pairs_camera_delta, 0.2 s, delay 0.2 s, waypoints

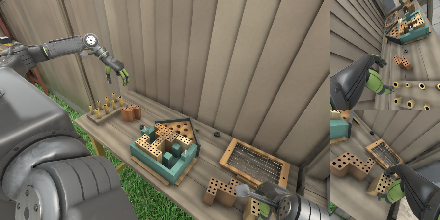R 278 289 472, -2 80 60, 48 -52 71, 53, tips 15 12 124, 24 80 125, 6 80 125, -10 40 62, -21 39 55. L -252 -146 851, -1 80 60, -98 -13 16, 70, tips 15 -5 124, 24 -89 125, 6 -89 125, -10 -40 66, -22 -39 59. Base. Camera 593, 1 -80 -60

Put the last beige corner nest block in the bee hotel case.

R: position x=-9 y=-62 z=-34 rotation rx=+0.3 ry=-9.1 rz=-6.6 grip=-15 thumb thumb_x=+2 thumb_y=+30 thumb_z=-6 index index_x=-1 index_y=-17 index_z=-3 middle middle_x=+0 middle_y=-16 middle_z=-4 ring ring_x=+0 ring_y=+0 ring_z=-3 little little_x=+0 little_y=+0 little_z=-3 | L: position x=-1 y=+0 z=+0 rotation rx=-0.3 ry=-0.5 rz=-0.6 grip=-1 thumb thumb_x=+0 thumb_y=+1 thumb_z=+0 index index_x=+0 index_y=+0 index_z=+0 middle middle_x=+0 middle_y=+0 middle_z=+0 ring ring_x=+0 ring_y=+0 ring_z=+0 little little_x=+1 little_y=-1 little_z=+1 | base forward=+0 left=+0 turn_left=+0.0
